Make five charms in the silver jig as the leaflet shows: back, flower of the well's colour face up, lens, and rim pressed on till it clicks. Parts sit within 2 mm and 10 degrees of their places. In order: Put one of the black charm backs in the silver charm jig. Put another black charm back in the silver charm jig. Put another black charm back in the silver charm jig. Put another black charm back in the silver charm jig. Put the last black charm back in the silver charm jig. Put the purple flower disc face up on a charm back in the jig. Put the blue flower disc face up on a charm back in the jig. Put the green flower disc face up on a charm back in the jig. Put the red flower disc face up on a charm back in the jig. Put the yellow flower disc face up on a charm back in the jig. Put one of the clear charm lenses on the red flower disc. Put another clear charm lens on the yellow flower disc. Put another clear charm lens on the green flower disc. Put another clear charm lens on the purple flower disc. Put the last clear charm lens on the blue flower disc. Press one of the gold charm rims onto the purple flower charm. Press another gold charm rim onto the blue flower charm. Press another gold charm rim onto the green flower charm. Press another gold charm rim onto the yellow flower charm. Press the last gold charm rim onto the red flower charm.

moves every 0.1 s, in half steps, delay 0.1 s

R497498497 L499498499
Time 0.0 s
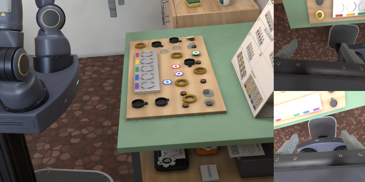C529 R473618590500600500483500402110e395565587 L473621692500600500483500402110e397559674

B500500496
B500500485
R499500499 B500500470
L497498497 B500500456
B500500445
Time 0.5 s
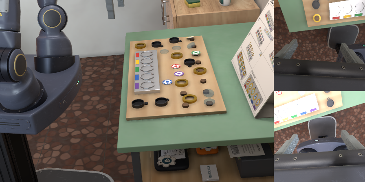C529 R472618582500600500475500403110e394565585 L480621684500600500475500403110e403559672

B500500436
B500500430
B500500428
B501499431
B501499433
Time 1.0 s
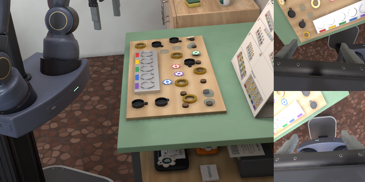C529 R464618559500600500451500413110e390565582 L499621655500600500451500413110e421559663

B500500443
B500500453
B500500466
B500500481
hold
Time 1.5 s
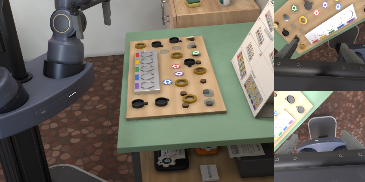C529 R457618546500600500438500422110e387565581 L506621636500600500438500422110e430559656

hold
hold
hold
R495498497 L501508510500500500460
R490498495 L504522523500498500460
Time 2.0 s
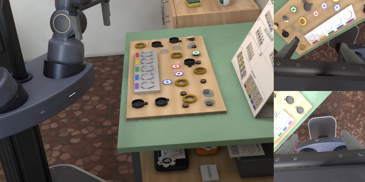C529 R457618546500600500438500422110e387565581 L506622637500600500438500422110e430559656

R485500492 L509540537500496500460
R478500487 L511554552500492500500
R474498486 L516566563501490499460
R470498484 L519574572501488499461
R466500480 L521578575500488500500
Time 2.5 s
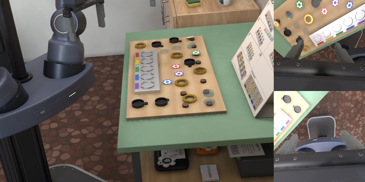C529 R451618543500600500438500422110e382563580 L510638651499600500444500417065e435559654

R463500477 L521576575499488499500
R463498477 L520574573500488497500
R460498476 L520576573501488499500
R459500475 L521578575501486499500
R462500475 L521576575501486499500
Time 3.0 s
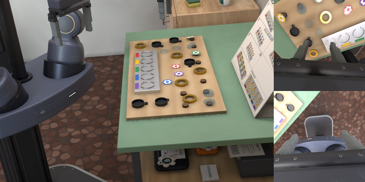C529 R442619536500600500438500422110e375560577 L516660672499600500454499411055e451563652

R463498477 L521574575501488499500
R463498479 L520576573501488499500
R463498479 L520574571501488499500
R468498483 L518568562500488497500
R474500483 L513556547500488497500
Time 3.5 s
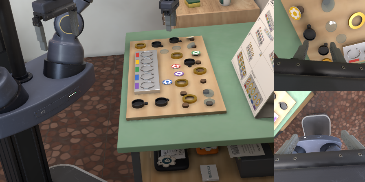C529 R433618531500600500438500422110e368558574 L522680692500600500465500406055e470575656

R478500487 L509544535501490499500
R482500489 L506530519
R488498492 L502518509500498500500
L500506503
hold
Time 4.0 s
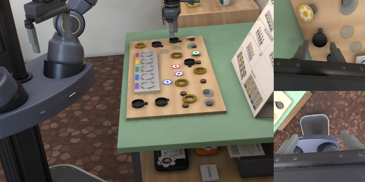C529 R430618528500600500438500422110e365558573 L524688697500600500469500405055e476580659

R497500500
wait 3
R494498500
L496496498
hold
hold
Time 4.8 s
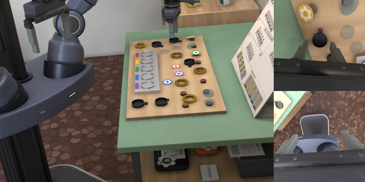C529 R429618528500600500438500422110e365558573 L524688697500600500469500405055e475580659

hold
L499510499
L499520499
L499526499
L499522499499498499484
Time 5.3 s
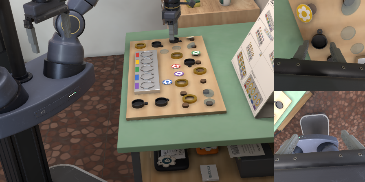C529 R429618528500600500438500422110e365558573 L524692696499600500469500405055e477582660

L499514499
hold
L497500500
hold
hold
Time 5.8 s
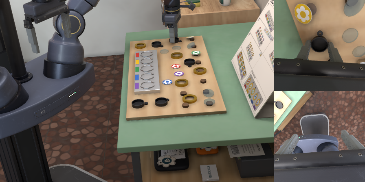C529 R429618528500600500438500422110e365558573 L524694696500600500470500405044e478583660

hold
hold
L496484496
L492468491
L476456476501496499500
L459456457500490500500
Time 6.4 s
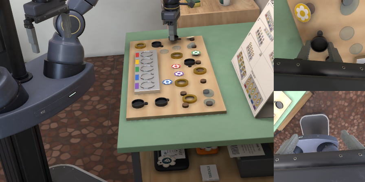C529 R429618528500600500438500422110e365558573 L522689694500600500471500404043e474578658

L443466439500488500500
L432482427500486500500
L427492421500484500500
L429496421499486501500
L432500424499486501500
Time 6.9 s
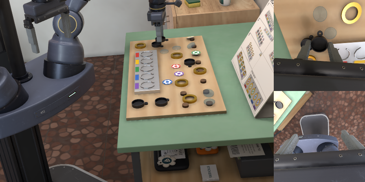C529 R429618528500600500438500422110e365558573 L505684674501600500484500401043e458566652

L436504431499486501500
L447508443500486500500
L461512457500488500500
L477514475
L488512489499496501500
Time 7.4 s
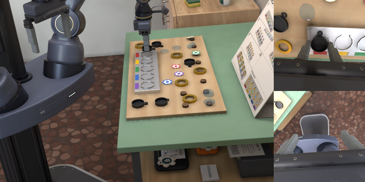C529 R429618528500600500438500422110e365558573 L493687661500600500495500400043e451562651

L495506494
hold
hold
hold
L497504503
L498510504501500499500
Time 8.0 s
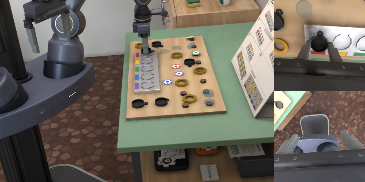C529 R429618528500600500438500422110e365558573 L492688660500600500496500400043e452563651

L499512501
L497512500500500500511
hold
hold
hold
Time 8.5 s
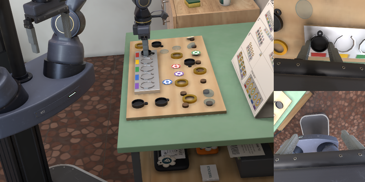C529 R429618528500600500438500422110e365558573 L492691661500600500496500400055e455564650

hold
hold
L500482503500502500500
L504468513500508500500
L516470542501520499500
L528480574500532500500
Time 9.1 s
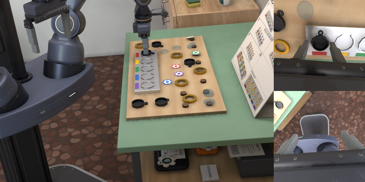C529 R429618528500600500438500422110e365558573 L493687663500600500491500400054e452563651

L536492591500544500500
L538500597500552500500
L532508581500550500500
L523514562501542499500
L512516535501528499500
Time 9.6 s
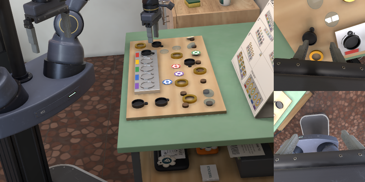C529 R429618528500600500438500422110e365558573 L502687686500600499452499412054e462569656

L505514514501518499500
L501506504
L499500501
L497498500500500500500
hold
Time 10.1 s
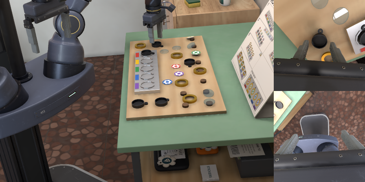C529 R429618528500600500438500422110e365558573 L504689689500600500442500418054e464571657

L499500499
L499508499
L499516499
L497518500
L497516500500500500484
L497510500
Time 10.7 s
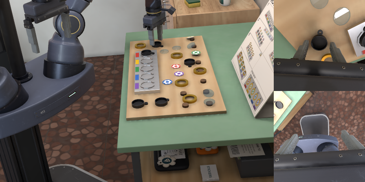C529 R429618528500600500438500422110e365558573 L504693689500600500443500418054e467573658

hold
L499500499
hold
hold
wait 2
L497486497
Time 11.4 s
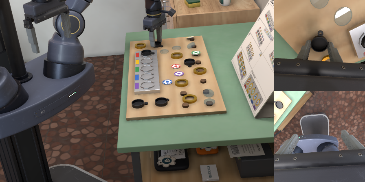C529 R429618528500600500438500422110e365558573 L504694689500600500443500418043e467573658

L496470490500496500500
L489458470501488499500
L483456445500480500500
L477468424500472500500
L473482406500468500500
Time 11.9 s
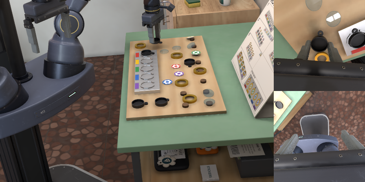C529 R429618528500600500438500422110e365558573 L502685681500600500452501412043e457566653

L470492398500466500500
L472496399499466501500
L473500404499464501500
L475504412499466499500
L477508426499470499500
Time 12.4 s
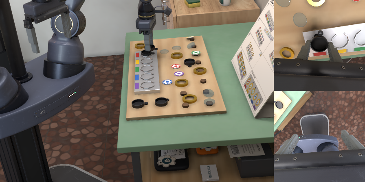C529 R429618528500600500438500422110e365558573 L495684654500600501482501402043e449562650

L483512445500474500500
L489514467499480501500
L495512486499488501500
L496506496
hold
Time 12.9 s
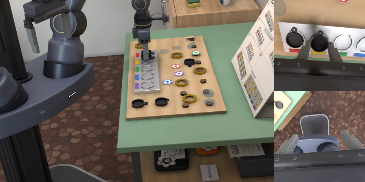C529 R429618528500600500438500422110e365558573 L492688644499600500500500400043e452562648

hold
hold
L497504500
L499510501500500497500
L499512501
L497510500500500500511
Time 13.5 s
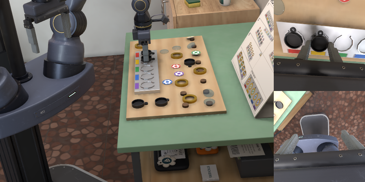C529 R429618528500600500438500422110e365558573 L492690644500600500500500400043e454563648

hold
hold
hold
hold
hold
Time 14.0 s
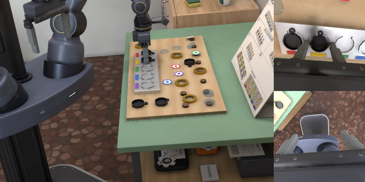C529 R429618528500600500438500422110e365558573 L492691644500600500500500400054e455563647

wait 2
L504488499500502500500
L516478497500506500500
L536474492500516500500
L556476490500526500500
L576484489500534500500
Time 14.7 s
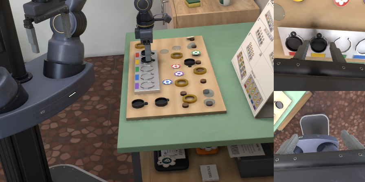C529 R429618528500600500438500422110e365558573 L498687643500600500491500400054e455563647

L584492486500540500500
L589496485500544500500
L589498485500544497500
L584502486500544497500
L577506487500542500500
